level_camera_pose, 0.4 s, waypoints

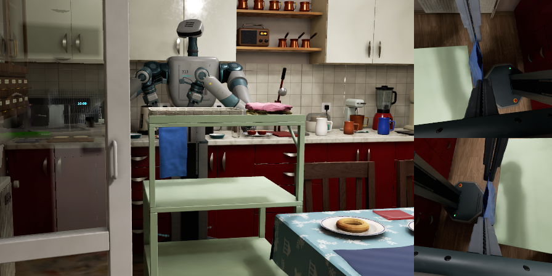R -231 203 2376, 31 92 26, 20 21 -96, 2. L -114 202 2401, -34 93 13, -19 -21 96, 2. Base. Camera 1301, 0 12 99, 100 -1 0
R442551844531592526520521404002 L471551850466593513481479596002 B500500500

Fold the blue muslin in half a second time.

R441551852529589536519531407000 L470551858464590523481469593000
